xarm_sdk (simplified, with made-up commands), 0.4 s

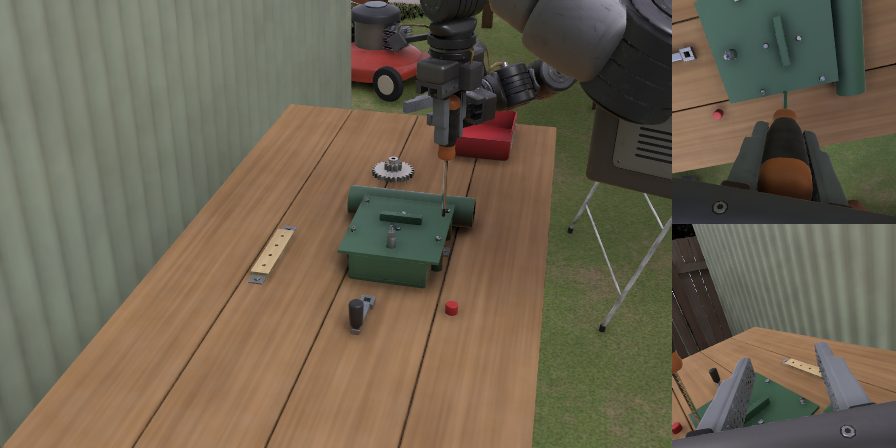R 500 -125 191, 40 92 0, 92 -40 0, 54. L 393 -6 222, -3 1 -100, -13 -99 0, 29. Base. Camera -101 1060 721, 48 -73 -49, -84 -54 -1
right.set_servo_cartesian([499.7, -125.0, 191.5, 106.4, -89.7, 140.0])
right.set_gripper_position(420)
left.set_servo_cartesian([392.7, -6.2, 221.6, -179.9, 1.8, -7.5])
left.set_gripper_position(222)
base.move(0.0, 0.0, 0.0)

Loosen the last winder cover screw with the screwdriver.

right.set_servo_cartesian([499.6, -124.6, 191.4, 110.5, -89.7, 135.8])
left.set_servo_cartesian([398.9, -22.0, 222.0, -179.8, 2.0, -56.8])
left.set_gripper_position(3)
